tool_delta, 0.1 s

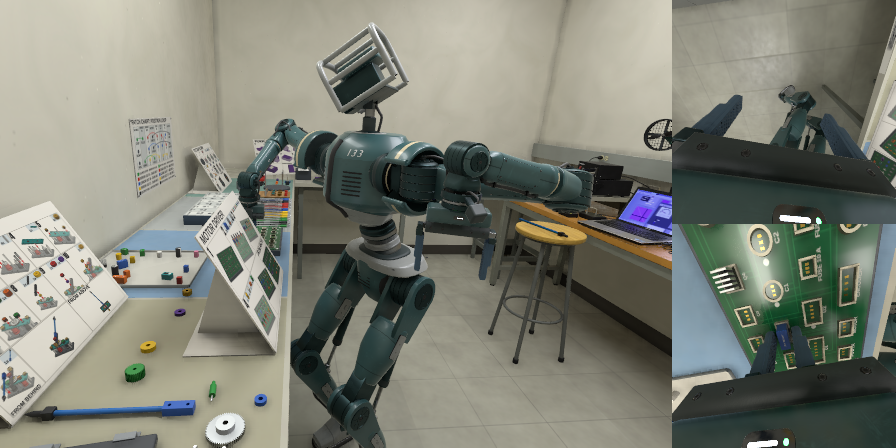R -303 454 1295, 0 100 0, 99 0 11, 23. L 232 276 651, -1 100 0, -97 -1 23, 110. Base. Camera 500, 1 29 96, 100 -5 0

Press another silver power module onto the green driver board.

R500500500500500500500 L500500500 B500500500
